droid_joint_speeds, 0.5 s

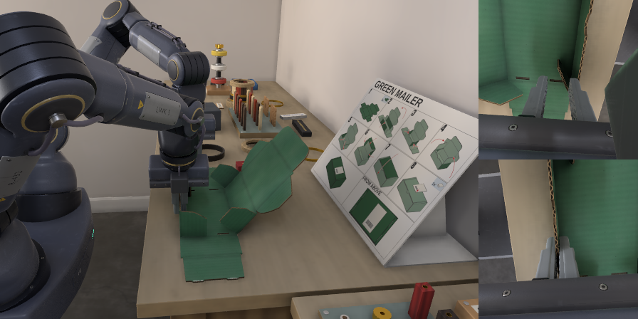R joints 19 34 55 113 -39 56 -32, 380 -42 38, 0 26 -97, 100 -1 0, 3. L joints 12 35 55 102 -45 77 -30, 405 69 78, 0 0 -100, -100 1 0, 26. Torso joints 393. Base. Camera 372 -760 445, 16 91 -39, 99 -16 4

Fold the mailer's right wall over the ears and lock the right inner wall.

[0.00, 0.00, 0.00, 0.00, 0.00, 0.00, 0.00, 1.00, 0.08, 0.11, -0.02, -0.33, -0.08, 0.16, -0.28, 0.47, 0.000, 0.000, 0.000, 0.000]
